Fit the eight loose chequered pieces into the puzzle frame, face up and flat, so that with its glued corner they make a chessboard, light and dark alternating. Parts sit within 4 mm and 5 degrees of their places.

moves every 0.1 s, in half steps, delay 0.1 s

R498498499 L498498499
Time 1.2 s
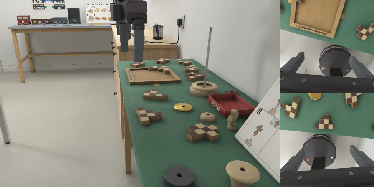C522 R497536397500600500533500405109e417487353 L486536481500600500533500406110e398486461

hold
Re503500511
hold
Re503500515
R495500497
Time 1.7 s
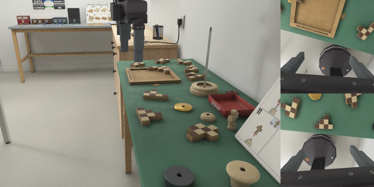C522 R497536397500600500533500406109e417487355 L486536481500600500533500406110e398486461

R487502482e488498505
R474506459e471498496
R458512435
R444518414
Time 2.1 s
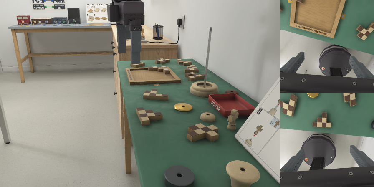C522 R493537391500600500533500406109e410486354 L486536481500600500533500406110e398486461

R436522403
R434528399
R436532398
R437534401
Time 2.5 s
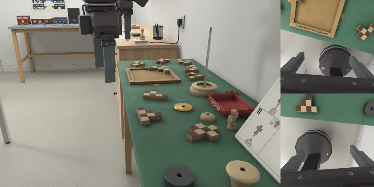C522 R479542369500600500533500406109e391481350 L486535481500600500533500406110e398486461

R439538402
R438544404e456476488
R440544407e467478480
R445542412e473480479
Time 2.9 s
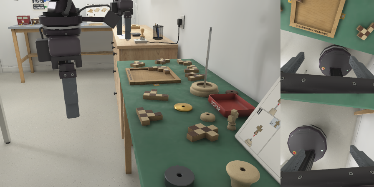C522 R466552348500600500533500406109e381475348 L486536481500600500533500406110e398486461

R457534432
R470522455
R484510478
R494502494
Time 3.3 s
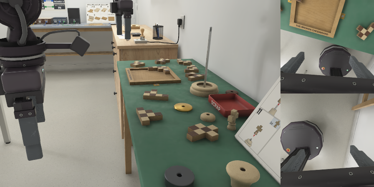C522 R457558334500600500533500406109e377473345 L486536481500600500533500406110e398486461

hold
hold
hold
hold
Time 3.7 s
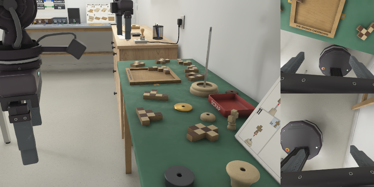C522 R457558334500600500533500406109e377473345 L486536481500600500533500406110e398486461

hold
R497498501
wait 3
B504503499
B510508497
B518514494
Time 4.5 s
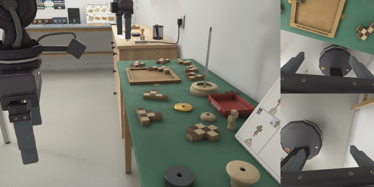C522 R457558335500600500533500405109e378473345 L487535481500600500533500405110e398486462

B525520492
B532526490
B538530488
B543533486
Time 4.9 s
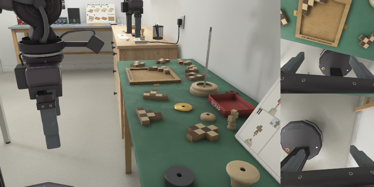C522 R465558348500600500529500404109e386473362 L499535494500600500530500404110e411486477

B547536485
B550538484
B552540483
B553541483
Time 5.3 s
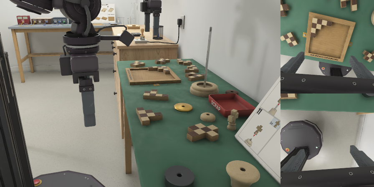C522 R478558367500600500525500403109e400473385 L520536511500600500525500403110e430486499

B553542483
B552541484
B550539484
B546536485
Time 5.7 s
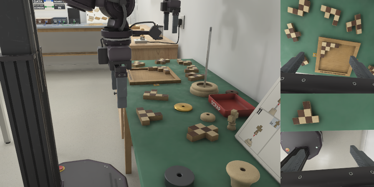C522 R493558388500600500520500402109e415473409 L541536529500600500520500402110e451486521

R497500497 B542533486
B537529488
B532525490
B525520492
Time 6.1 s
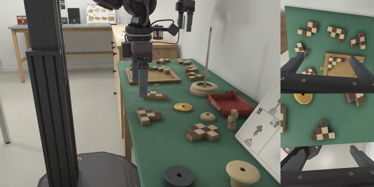C522 R504558402500600500516500401109e427472425 L558536541500600500516500401110e467486536

B518514494
B511508496
hold
hold
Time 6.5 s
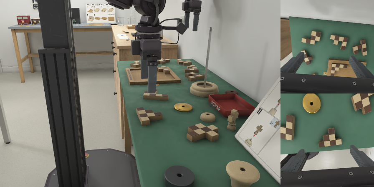C522 R508558406500600500515500401109e431472431 L564536545500600500515500401110e473486541

hold
hold
hold
hold
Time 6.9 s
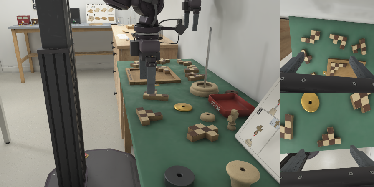C522 R507558405500600500515500401109e431473430 L563535544500600500515500401110e473486541

hold
hold
hold
L495508484500496500481
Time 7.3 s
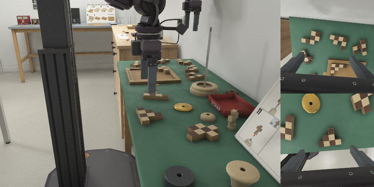C522 R508558405500600500515500401109e431473430 L563536544500600500515500401110e473486541

L494522467500490500462
L490538445500484500500
L485550426501480498460
L482562415501478498460
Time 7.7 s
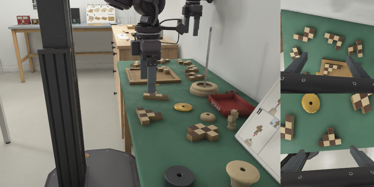C522 R508558405500600500515500401109e431473431 L562542535500600500524500403087e472486541

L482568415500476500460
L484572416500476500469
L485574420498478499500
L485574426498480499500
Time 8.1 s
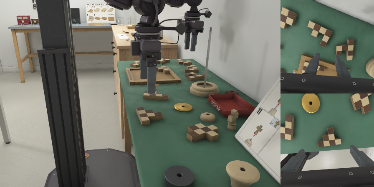C522 R508558405500600500515500401109e431473430 L558560514499600500543501410035e473485536

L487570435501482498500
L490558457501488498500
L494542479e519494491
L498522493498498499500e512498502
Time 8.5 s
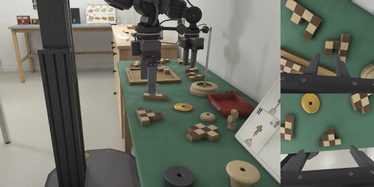C522 R508558405500600500515500401109e431473430 L556573503500600501551501414035e478484531

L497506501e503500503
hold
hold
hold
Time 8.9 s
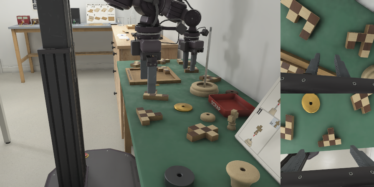C522 R508558405500600500515500401109e431473431 L556574503500600500552500414035e478484532

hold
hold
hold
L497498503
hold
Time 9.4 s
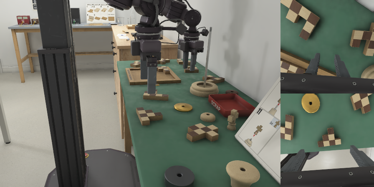C522 R508558405500600500515500401109e431473431 L556574503500600500552500414035e478484532

hold
hold
L504494514500486500511
L509490530500470500522
L516486551501450498500
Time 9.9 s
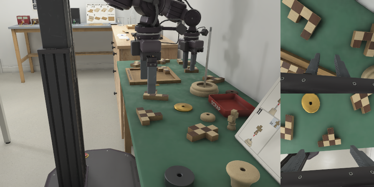C522 R508558405500600500515500401109e431473431 L557573505500600500558500419035e478484532

L521482567501432498500
L522486576500424500500e509498505
L524492579500422500500e517496507
L522498576500424500500e522494503
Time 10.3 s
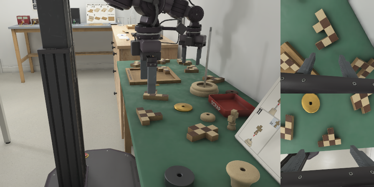C522 R508558405500600500515500401109e431473431 L562571520500600500591500458057e479484532

L520504565500434500500e525492506
L514516544500454500500e525492508
L508522528501472498500
L502514513501488498500
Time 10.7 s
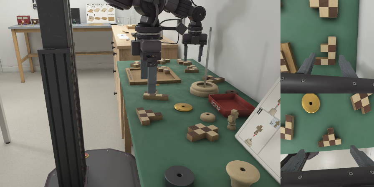C522 R508558405500600500515500401109e431473430 L566572531499600500600501498057e483482533

hold
L498498499
hold
L498502499
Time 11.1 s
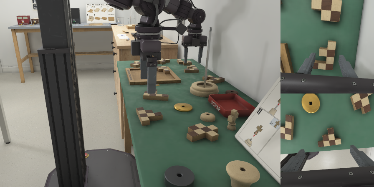C522 R508558405500600500515500401109e431473431 L566574533500600500600500504057e484482533

L497512501
L497520501
L497526501e517494507
L497524501500498500500e518494510
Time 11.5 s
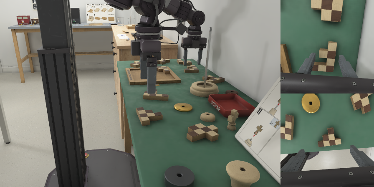C522 R508558405500600500515500401109e431473431 L566578533500600500600500503057e487481534

L497514501
hold
hold
L496500501500500500473
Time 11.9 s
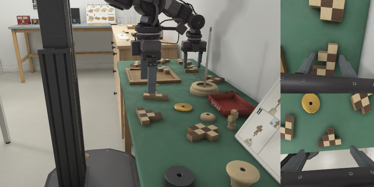C522 R508558405500600500515500401109e431473430 L566581533500600500600500504057e488481534

hold
hold
L499498502
hold
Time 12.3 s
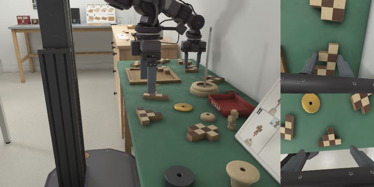C522 R508558405500600500515500401109e431473430 L566581533500600500600500504043e488481534

hold
hold
hold
L497478501500502500500
L496458501500504500500
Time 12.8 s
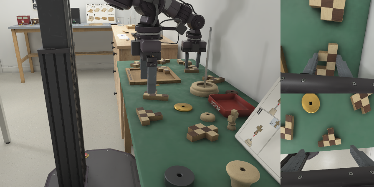C522 R508558405500600500515500401109e431473430 L566579533500600500600500504043e487481534

L485454495500518500500
L469460492500534500500
L452470487500556500500
L438480483500574500500
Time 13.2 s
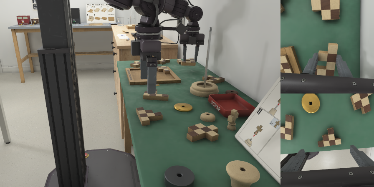C522 R508558405500600500515500401109e431473431 L560570531500600501598500478042e475485537

L433486481498584499500
L431488481497588501500
L429488480499586502500
L429488478500586500500
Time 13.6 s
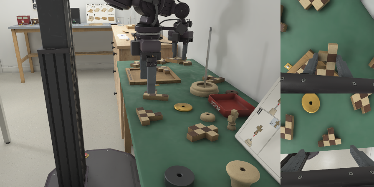C522 R508558405500600500515500401109e431473431 L545567527501600500563500423042e460487543

L429490478500588500500
L431492481499586502500e460494540
L431494481499586502500e466492542
L431496481499586502500
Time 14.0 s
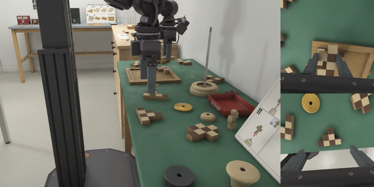C522 R508558405500600500515500401109e431473430 L530565522501600500501500400042e449486552

L429500480499586502500
L431500481500586500500
L431500481500586500500
L431502481499586502500
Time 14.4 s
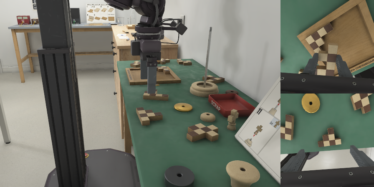C522 R508558405500600500515500401109e431473430 L515565517500600500438500421042e446482564

L431504479499586502500
L433506479498582499500
L442510484498570499500
L455518488499554502500
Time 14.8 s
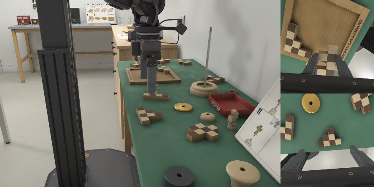C522 R508558405500600500515500401109e431473430 L500567513500600500404500472042e451478576

L473530492499530502500
L489536496500512500500
L496524499
hold
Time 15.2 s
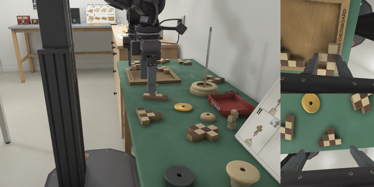C522 R508558405500600500515500401109e431473430 L497573512499600500401499486042e455478578

L498498499500500500500
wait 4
L498500499
L499502497
L501506498
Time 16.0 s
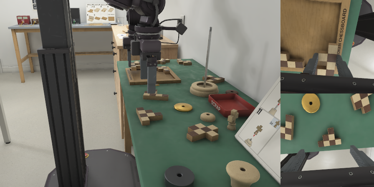C522 R508558405500600500515500401109e431473430 L497573512499600500401499486042e455478577

L500508500
L500508500
L500508500
L497508501
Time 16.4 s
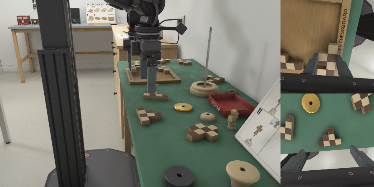C522 R508558405500600500515500401109e431473430 L497575512499600500401499486042e456478577

L497508501
L498508499
L498508499
L498508499
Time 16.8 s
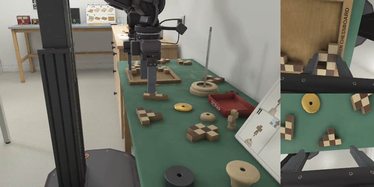C522 R508558405500600500515500401109e431473430 L497577512499600500401499486042e457478576

L498508499
L498508499
hold
hold
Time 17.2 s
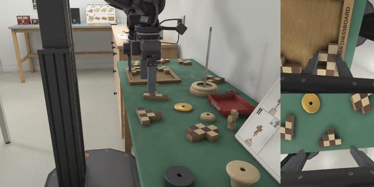C522 R508558405500600500515500401109e431473430 L497579512499600500401499486043e457479576

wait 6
L498498499500500500510
L498498499500500500509
hold
hold
hold
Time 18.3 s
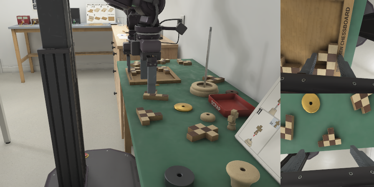C522 R508558405500600500515500401109e431473430 L497579512499600500401499486051e457479576

hold
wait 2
L499482502
L499464504501498498500
L498458518501492498500
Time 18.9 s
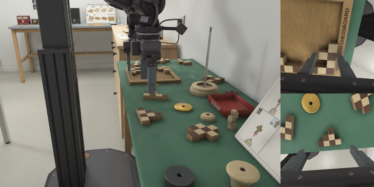C522 R508558405500600500515500401109e431473430 L497575512500600500401500485051e456478577

L497460537501486498514
L498470566500474500500
L499482592500462500528
L499494604500456500500
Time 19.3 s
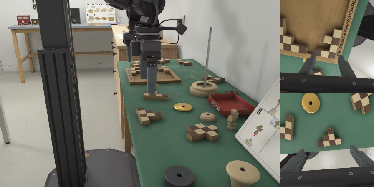C522 R508558405500600500515500401109e431473430 L497569523500600500404500470060e450474582

L498502606500454500500
L498510600500456500500
L500518588500462500500
L501524559500476500500
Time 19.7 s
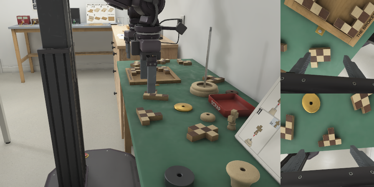C522 R508558406500600500515500401109e431473430 L497570546500600500420500440079e442467590

L499526531500488500500
L498516512
L499504502503498499500
hold
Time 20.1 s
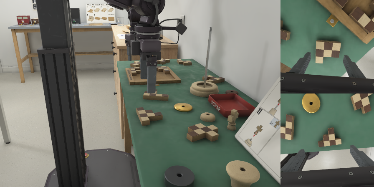C522 R508558406500600500515500401109e431473430 L497574552500600500425500433079e441465591

L499500497500500500500
hold
hold
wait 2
L499498497
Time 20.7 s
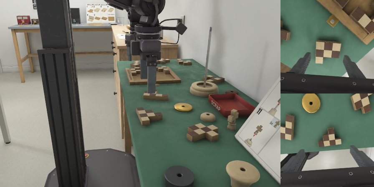C522 R508558405500600500515500401109e431473430 L497575552500600500426500433079e441465591

L499498496
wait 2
L498500499
hold
L498506499
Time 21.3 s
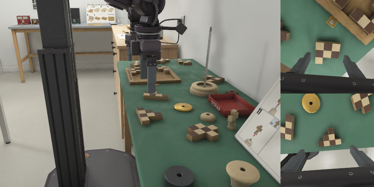C522 R508558405500600500515500401109e431473430 L497575551500600500426500433079e441466591

L498516499
L498524499
L498526499
L498520499
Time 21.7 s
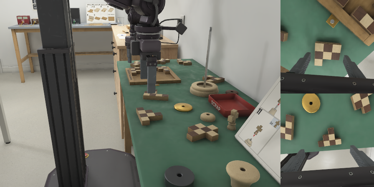C522 R508558405500600500515500401109e431473430 L497579551500600500426500433079e442467589

L498510499
hold
hold
L498498499500500500473
hold
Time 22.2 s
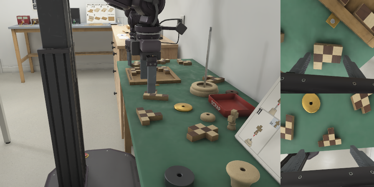C522 R508558405500600500515500401109e431473430 L497581552500600500426500433079e442468589

hold
L499500497
hold
hold
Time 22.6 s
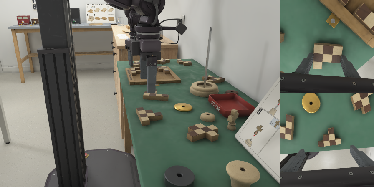C522 R508558405500600500515500401109e431473430 L497581552500600500426500433065e442468589

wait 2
L498482499
L499462496500502500500
L500454487500514500500
L502456473500528500500
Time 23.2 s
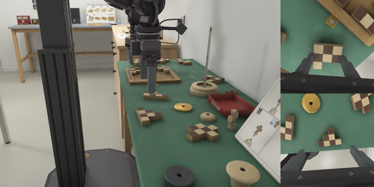C522 R508558405500600500515500401109e431473430 L497576551500600500424500435064e441466591

L505466451500548500500
L506476433502566501500
L508482421502576501500
L508484419500580500500
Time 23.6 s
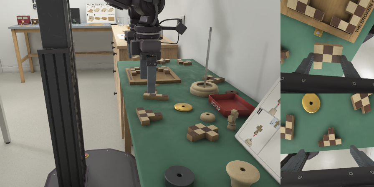C522 R508558406500600500515500401109e431473430 L498569541500600500407500464064e445467591

L507486418499582502500
L507488418500582500500
L507490418498580499500
L507494418498580499500
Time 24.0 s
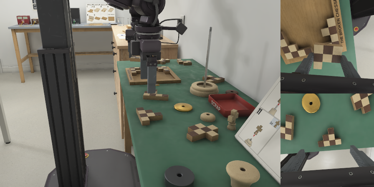C522 R508558405500600500515500401109e431473430 L500566521500600500406500533064e459474584

L507498418500582500500
L506500420500580500500
L506502420500578500500
L505504422500576500500
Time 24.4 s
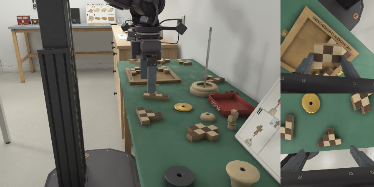C522 R508558405500600500515500401109e431473430 L502566503500600500443500582064e473478573

L505510437500564500500
L502520454500546500500
L499530475498526499500
L499534491498510499500
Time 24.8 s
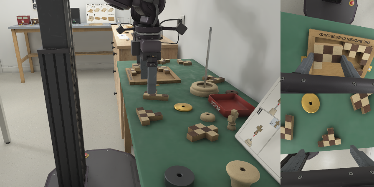C522 R508558405500600500515500401109e431473430 L503570490500600500483500599064e483479564

L500522500
hold
hold
L497498501500500500500
